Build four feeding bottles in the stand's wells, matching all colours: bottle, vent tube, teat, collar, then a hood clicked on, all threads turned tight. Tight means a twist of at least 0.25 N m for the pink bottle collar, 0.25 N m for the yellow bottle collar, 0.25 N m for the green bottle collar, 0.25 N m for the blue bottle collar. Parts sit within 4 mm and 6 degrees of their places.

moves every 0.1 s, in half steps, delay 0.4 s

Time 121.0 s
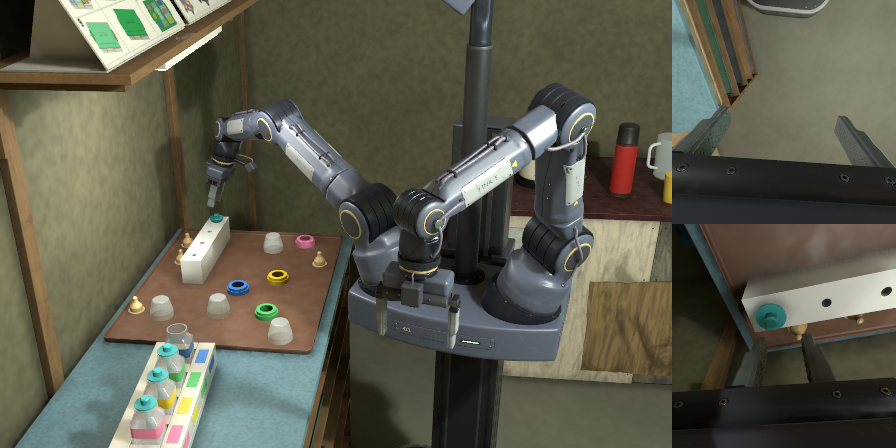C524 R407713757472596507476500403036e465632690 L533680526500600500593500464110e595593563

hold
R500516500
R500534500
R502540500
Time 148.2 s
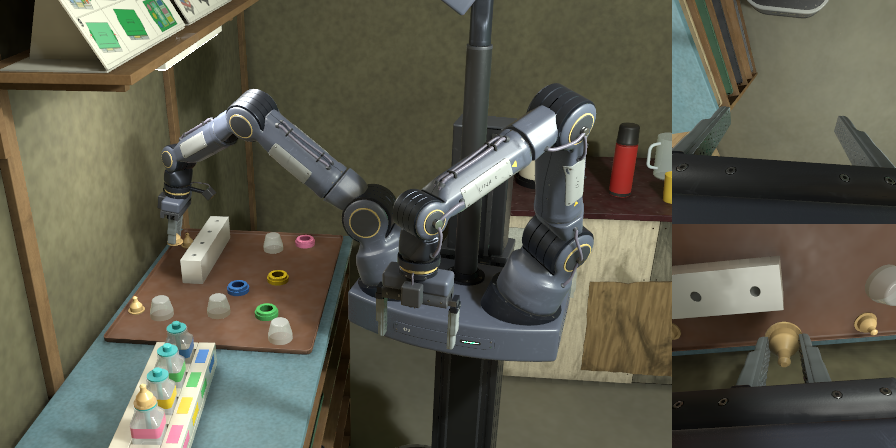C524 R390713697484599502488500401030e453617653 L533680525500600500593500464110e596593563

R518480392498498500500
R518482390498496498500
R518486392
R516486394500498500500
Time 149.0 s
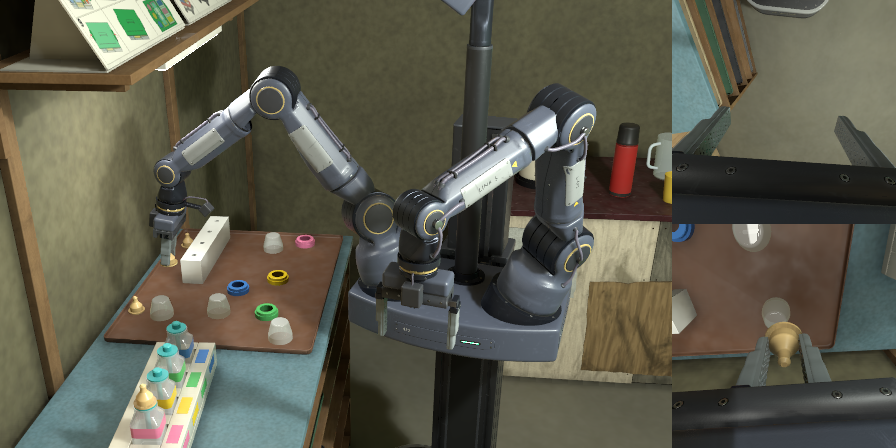C524 R398704648484599502491500400030e468600636 L533680525500600500593500464110e595593563

R518486390498498500500
R518486392
R518486392500498500500
R518486392500498500500
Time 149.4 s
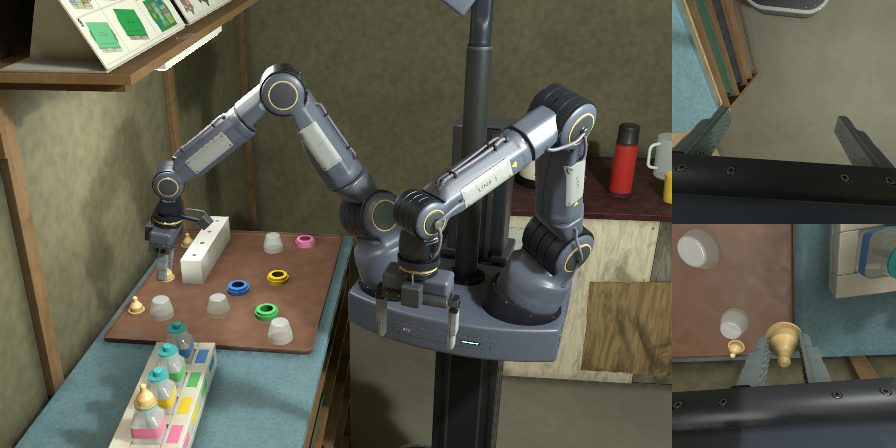C524 R401702624484599502492501400030e472597631 L533680525500600500593500464110e596593563

R518486390
R518488394500498500500
R518490392
R518492390498498500500
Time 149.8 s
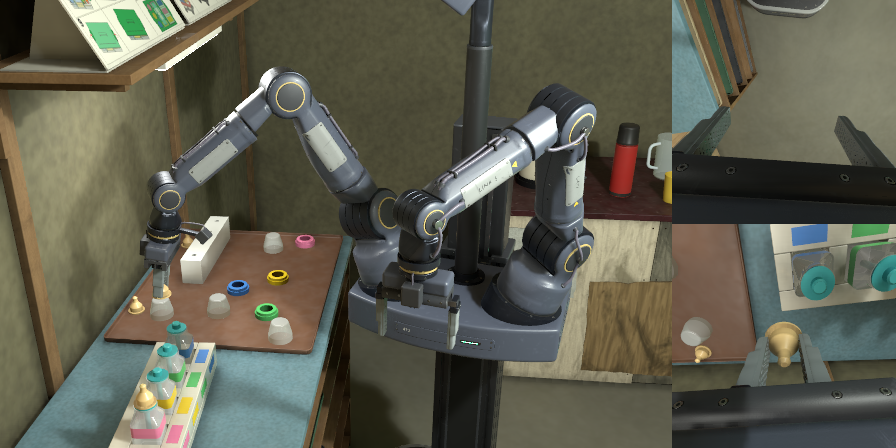C524 R404699600484599502494501400030e474597624 L533680525500600500593500464110e596593563

R518496390
R518502392500498500500
R517520398500498500500
R515536413
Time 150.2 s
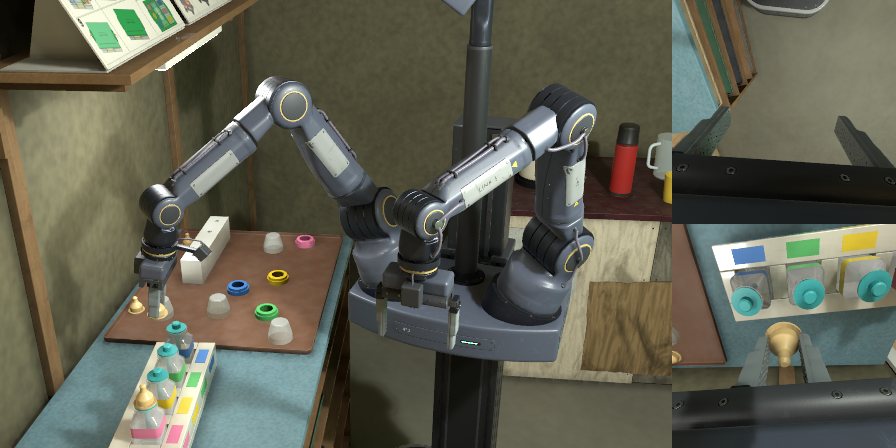C524 R407697580484599502495501400030e474599614 L533680525500600500593500464110e596593563

R510546446
R505546481
R502528502
R503508504
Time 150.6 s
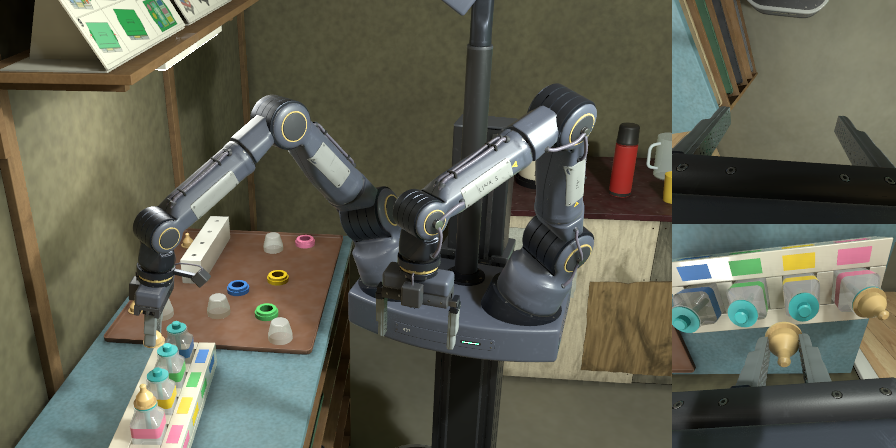C524 R411700554485599502496501400030e473605601 L533680525500600500593500464110e596593563

R502498502
hold
hold
R504502501
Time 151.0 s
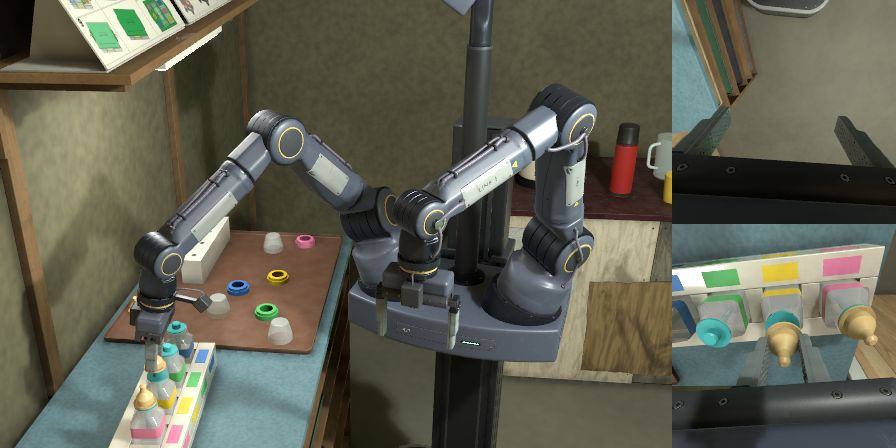C524 R411708549484599501496501400030e471610594 L533680525500600500593500464110e596593563

R506506501
R504512501
R502514502
R502514502
R502512502
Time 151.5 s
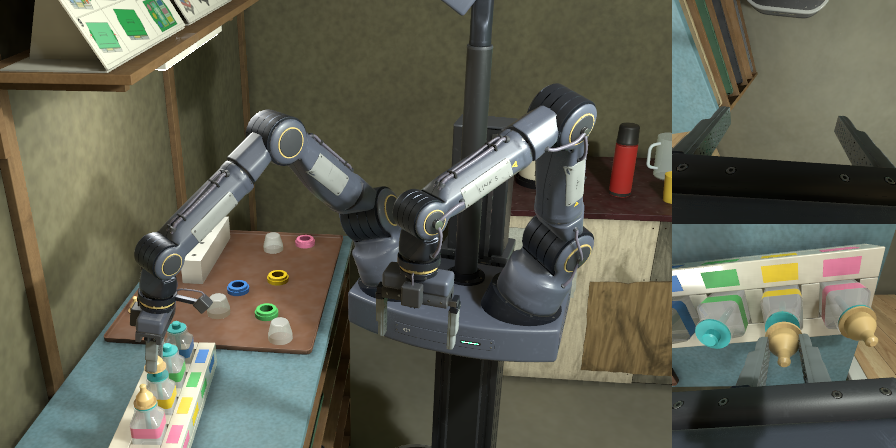C524 R411708549484599501496501400030e471610594 L533680525500600500593500464110e596593563

R502508502
hold
hold
R502498502500498500520
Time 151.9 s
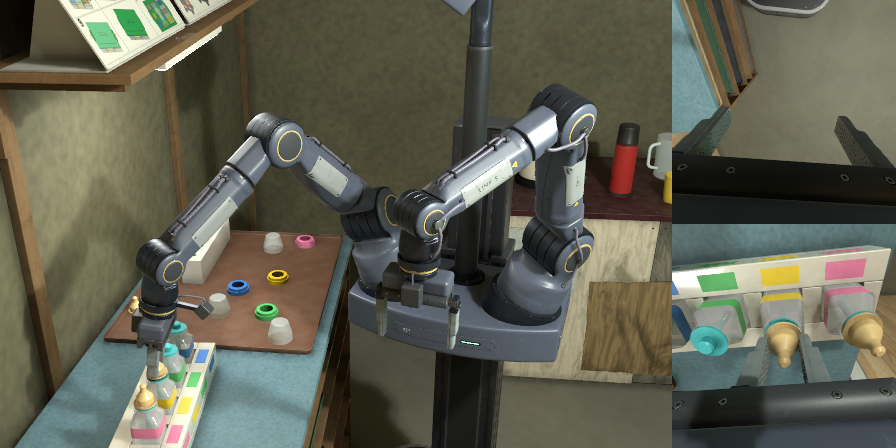C524 R412711549484599501496501400030e470611593 L533680525500600500593500464110e596593563

hold
hold
hold
hold
hold
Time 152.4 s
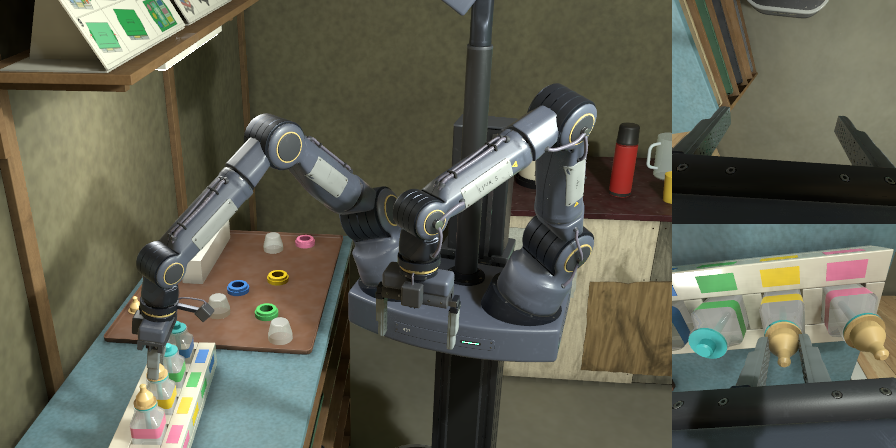C524 R412713549484599501497501400030e470612593 L533680525500600500593500464110e596593563

R502494502
R502476502
R501452506
R496432525500502500500
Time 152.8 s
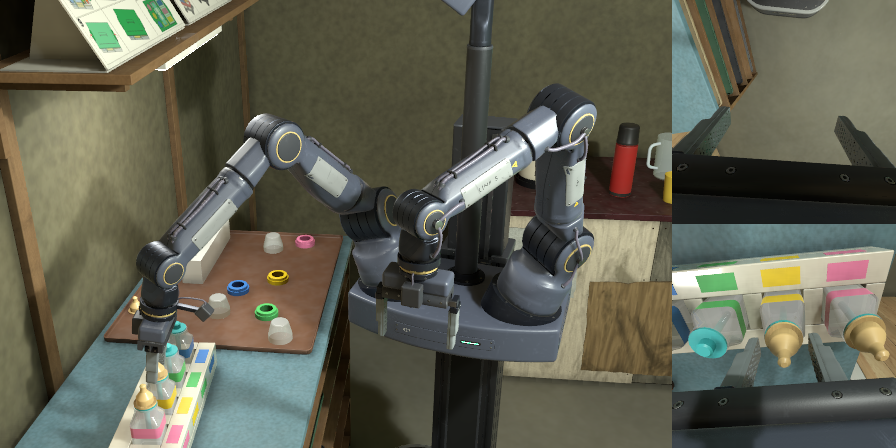C524 R412713550484599501497501400050e470612593 L533680525500600500593500464110e596593563

R487424546
R475448573500502500500
R467476592500502500500
R466500598500504500500
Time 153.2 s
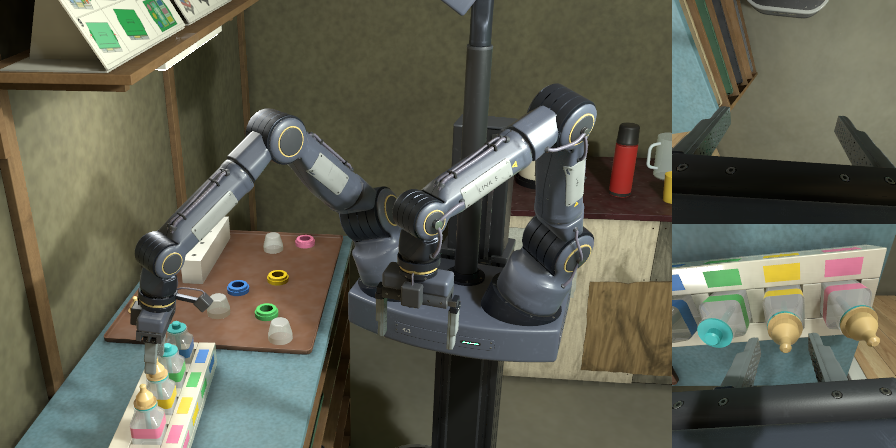C524 R411706550484599501497501400050e471610595 L533680525500600500593500464110e596593563

R465514600
R467522600500502500500
R466526598500502500500
R466526598500504502500
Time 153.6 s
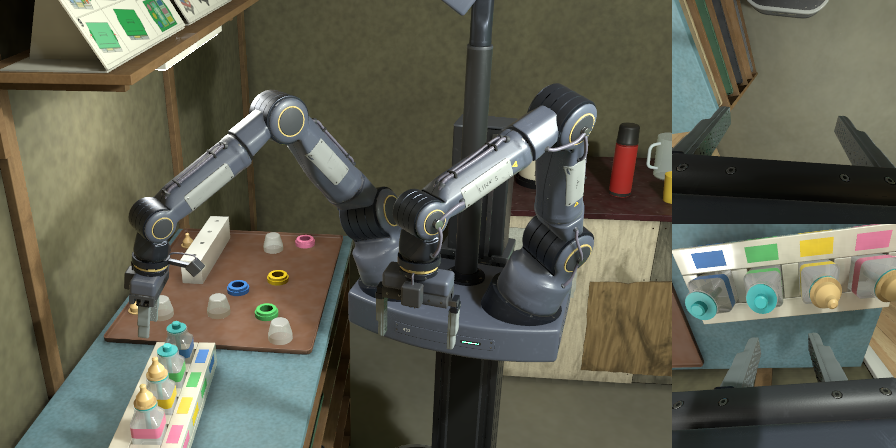C524 R405697567484599501495500400050e472603605 L533680525500600500593500464110e596593563

R468528598
R466526598500502500500
R466526598500504500500
R466526596
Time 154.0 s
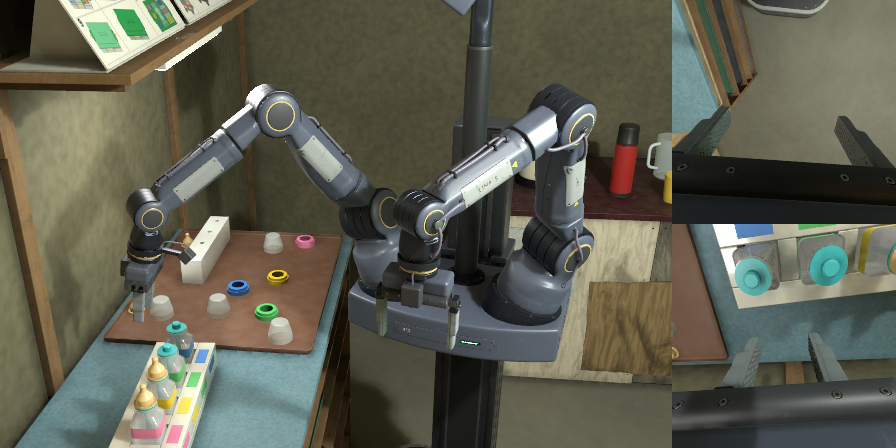C524 R397703588485599501493500400050e468603614 L533680525500600500593500464110e596593563

R466528598500502500500
R466528598500502500500
R466526598500504502500
R466526598
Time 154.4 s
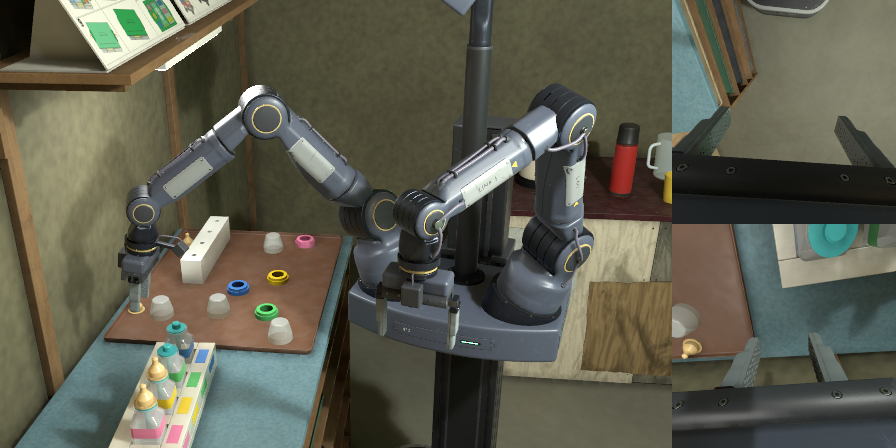C524 R390709609484599502491500400050e463605620 L533680525500600500593500464110e596593563

R466526598500502500500
R468528598500504500500
R466530598
R468536594
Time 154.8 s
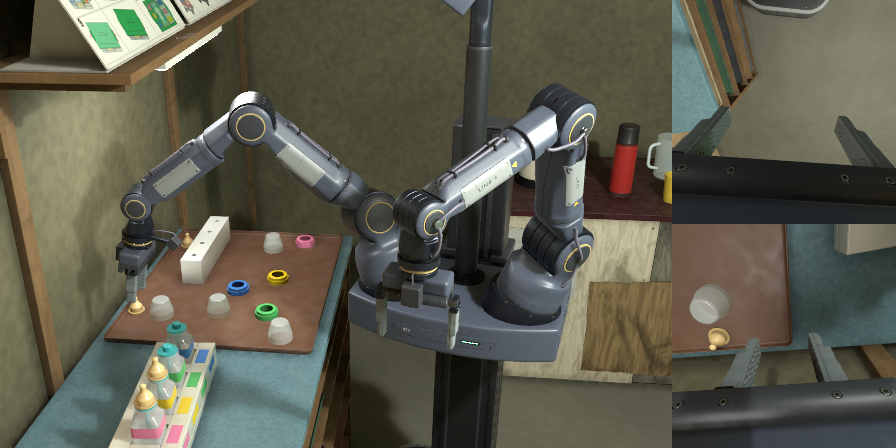C524 R382715630484599502489500401050e456611627 L533680525500600500593500464110e596593563

R472540583500502500500
R481542560
R491538532
R498522512
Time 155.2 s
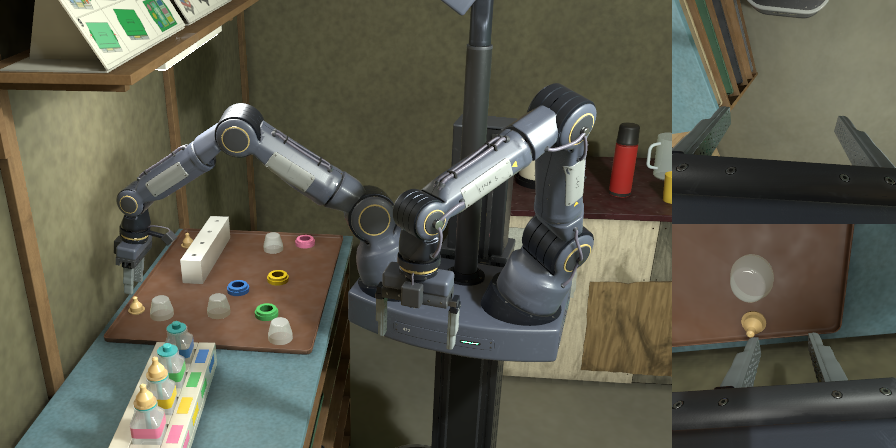C524 R374722651485599502487500401050e448619635 L533680525500600500593500464110e596593563

hold
hold
R502512502
R504530501
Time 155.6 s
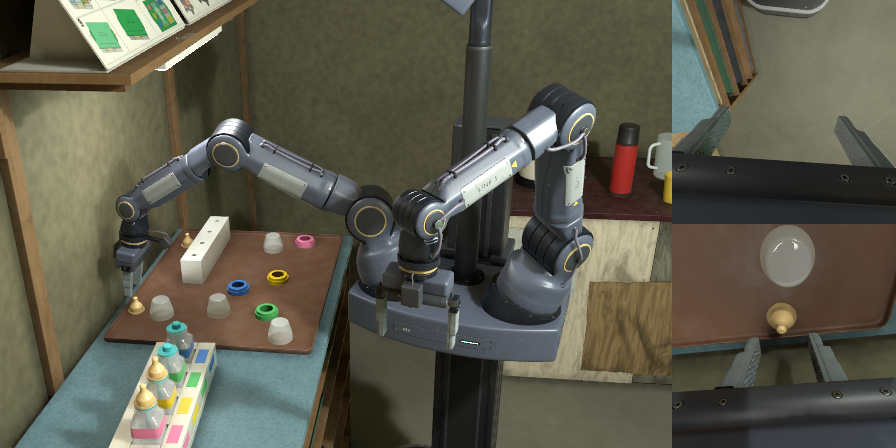C524 R370731661485599502486500401050e443630641 L533680525500600500593500464110e596593563

R504544501
R504548501498500502500
R502540502
R502526502
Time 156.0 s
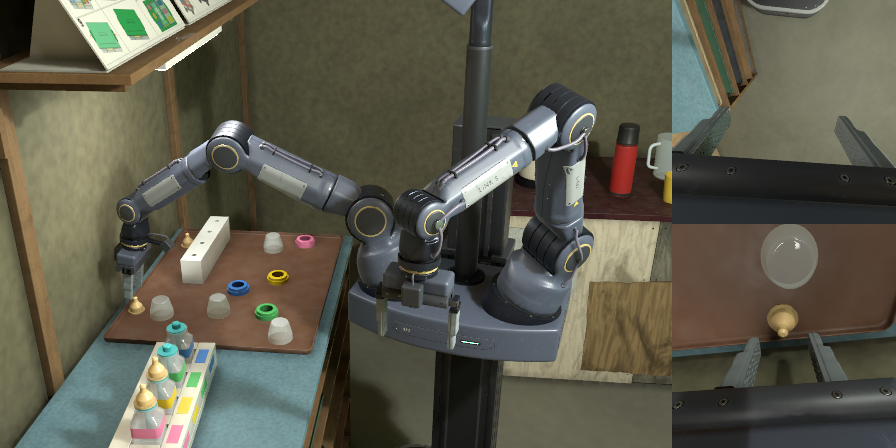C524 R370733662485599502486500401050e442631642 L533680525500600500593500464110e596593563

R502512500
hold
hold
R502498502
